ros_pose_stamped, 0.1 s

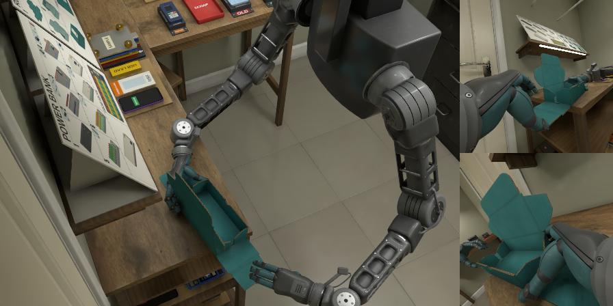R 515 31 828, -23 87 -44, 94 32 14, 96, tips 16 -22 118, 21 115 119, 4 115 120, -13 110 120. L 431 331 847, 26 -75 -61, -71 29 -65, 69, tips 15 -5 125, 21 -89 125, 4 -89 126, -12 -89 122. Base. Camera 769 796 2110, -26 -54 -80, -90 43 0
right_pose: {position: {x: 0.5146, y: 0.0314, z: 0.8281}, orientation: {x: -0.460, y: -0.712, z: -0.356, w: 0.394}}
right_gripper: {position: 0.0960}
right_thumb: {thumb_x: 0.0159, thumb_y: -0.0220, thumb_z: 0.1176}
right_index: {index_x: 0.0212, index_y: 0.1148, index_z: 0.1186}
right_middle: {middle_x: 0.0043, middle_y: 0.1151, middle_z: 0.1202}
right_ring: {ring_x: -0.0126, ring_y: 0.1098, ring_z: 0.1198}
left_pose: {position: {x: 0.4306, y: 0.3313, z: 0.8468}, orientation: {x: 0.408, y: -0.800, z: 0.435, w: 0.062}}
left_gripper: {position: 0.0686}
left_thumb: {thumb_x: 0.0151, thumb_y: -0.0051, thumb_z: 0.1249}
left_index: {index_x: 0.0211, index_y: -0.0887, index_z: 0.1254}
left_middle: {middle_x: 0.0041, middle_y: -0.0887, middle_z: 0.1255}
left_ring: {ring_x: -0.0124, ring_y: -0.0893, ring_z: 0.1216}
base: {forward: 0.0000, left: 0.0000, turn_left: 0.000}

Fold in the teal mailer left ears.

right_pose: {position: {x: 0.5146, y: 0.0316, z: 0.8282}, orientation: {x: -0.460, y: -0.712, z: -0.357, w: 0.393}}
right_thumb: {thumb_x: 0.0155, thumb_y: -0.0223, thumb_z: 0.1172}
right_index: {index_x: 0.0212, index_y: 0.1151, index_z: 0.1185}
right_middle: {middle_x: 0.0043, middle_y: 0.1159, middle_z: 0.1198}
right_ring: {ring_x: -0.0126, ring_y: 0.1107, ring_z: 0.1192}
left_pose: {position: {x: 0.4241, y: 0.3600, z: 0.8404}, orientation: {x: 0.331, y: -0.862, z: 0.384, w: -0.016}}
left_gripper: {position: 0.0753}
left_thumb: {thumb_x: 0.0151, thumb_y: -0.0016, thumb_z: 0.1249}
left_index: {index_x: 0.0211, index_y: -0.0920, index_z: 0.1254}
left_middle: {middle_x: 0.0041, middle_y: -0.0920, middle_z: 0.1255}
left_ring: {ring_x: -0.0124, ring_y: -0.0925, ring_z: 0.1216}
base: {forward: 0.0000, left: 0.0001, turn_left: 0.000}
